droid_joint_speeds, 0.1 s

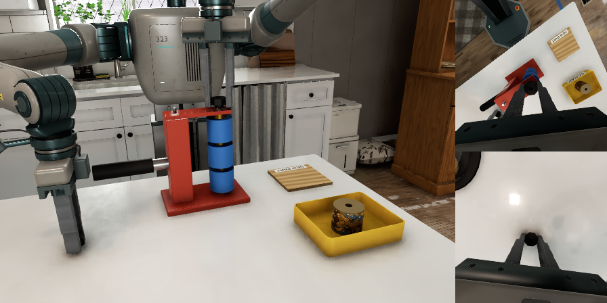R joints 89 38 -95 84 89 -84 -47, 689 -266 17, 0 0 -100, -100 -4 0, 32. L joints 118 19 -104 100 -65 82 55, 561 33 225, 0 0 -100, 35 94 0, 32. Torso joints 726. Base. Camera 1287 -101 388, -92 19 -35, 21 98 -2

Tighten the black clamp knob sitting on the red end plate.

[-0.01, 0.00, 0.00, 0.00, -0.01, 0.01, 0.00, 0.82, -0.20, 0.04, 0.25, -0.01, -0.16, 0.20, -2.03, 1.00, 0.006, 0.000, 0.000, 0.00]
